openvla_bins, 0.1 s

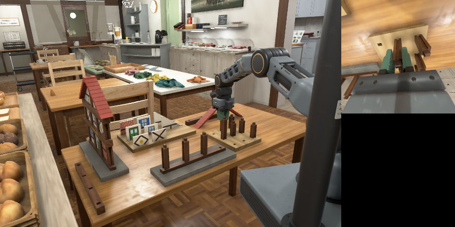R 261 19 1203, 4 94 34, 85 -21 48, 20. Base. Camera 521, -4 -94 -33

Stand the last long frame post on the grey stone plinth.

128 120 125 128 128 128 0 128 128 128
